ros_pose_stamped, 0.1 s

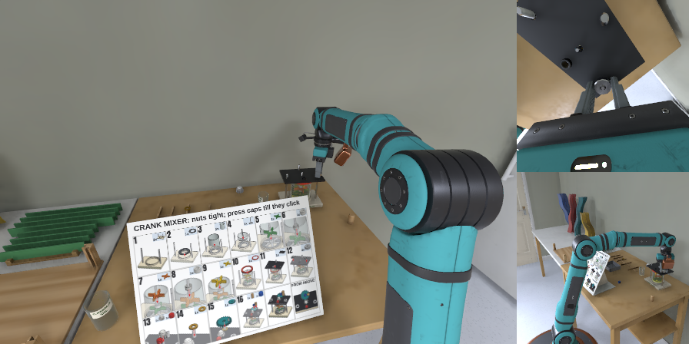R 789 66 944, 0 0 -100, 95 -33 0, 29. Base. Camera -67 252 1393, 88 6 -47, 7 -100 -1
pose: {position: {x: 0.7887, y: 0.0656, z: 0.9444}, orientation: {x: -0.814, y: -0.581, z: -0.001, w: 0.000}}
gripper: {position: 0.0288}
base: {forward: 0.0000, left: 0.0000, turn_left: 0.000}

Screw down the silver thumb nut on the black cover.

pose: {position: {x: 0.7894, y: 0.0653, z: 0.9442}, orientation: {x: -0.956, y: -0.294, z: 0.000, w: 0.000}}
gripper: {position: 0.0000}
base: {forward: 0.0000, left: -0.0001, turn_left: 0.000}
